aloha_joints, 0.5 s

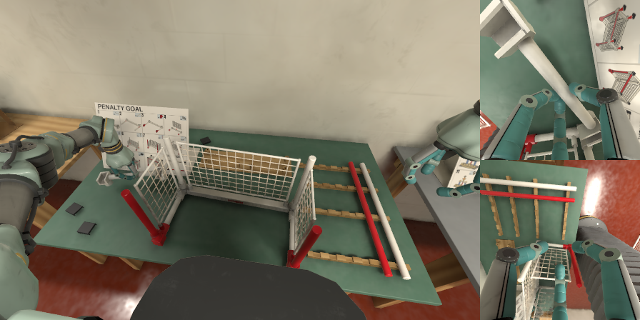R joints 104 63 -81 115 -125 135 30, 406 -330 400, -1 0 -100, -90 43 1, 44, tips 0 -30 146, 26 15 146, -26 15 147. L joints 74 48 -100 43 -103 79 -17, 555 523 83, 0 0 -100, 98 19 0, 13, tips 0 24 147, 2 -7 146, -10 -6 143. Torso joints 409. Base. Head 8 46. Camera 107 12 715, 68 10 -72, 14 -99 0
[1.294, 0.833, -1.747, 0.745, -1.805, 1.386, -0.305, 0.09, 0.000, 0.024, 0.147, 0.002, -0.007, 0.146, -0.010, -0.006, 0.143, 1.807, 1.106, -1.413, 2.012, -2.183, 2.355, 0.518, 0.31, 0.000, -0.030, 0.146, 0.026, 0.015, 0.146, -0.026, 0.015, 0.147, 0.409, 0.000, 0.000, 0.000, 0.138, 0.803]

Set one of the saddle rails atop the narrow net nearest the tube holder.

[1.666, 0.979, -1.857, 1.126, -1.939, 1.683, -0.494, 0.00, 0.000, 0.009, 0.141, -0.006, 0.009, 0.137, -0.004, 0.000, 0.139, 1.806, 1.105, -1.413, 2.012, -2.183, 2.354, 0.518, 0.30, 0.000, -0.030, 0.147, 0.026, 0.015, 0.146, -0.026, 0.015, 0.147, 0.409, 0.000, 0.000, 0.000, 0.137, 0.803]
